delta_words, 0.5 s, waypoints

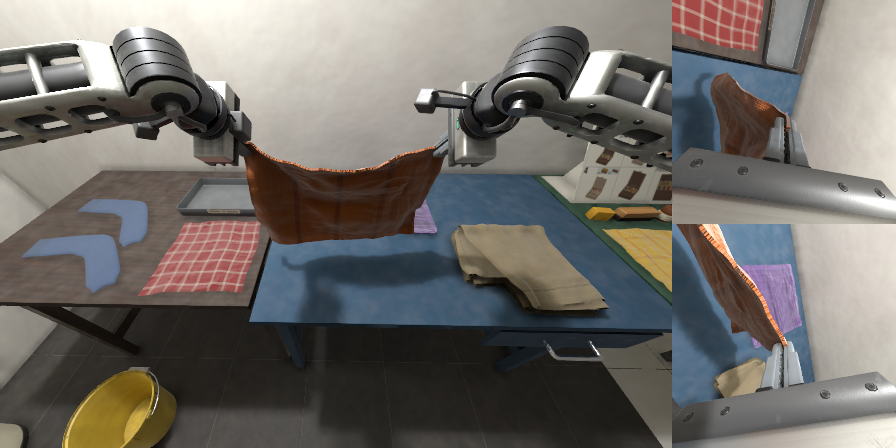R 205 207 412, 0 73 69, 1 -69 73, 3. L -181 207 416, 0 73 69, 1 -69 73, 3. Base. Head 0 45. Camera 1359, 0 71 71, 100 0 0

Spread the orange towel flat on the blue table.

R right 16 up 1 away 59 tipnear 1 cw 1 close 3 L right 5 up 2 away 62 tipnear 1 open 2 B500500500 E500500
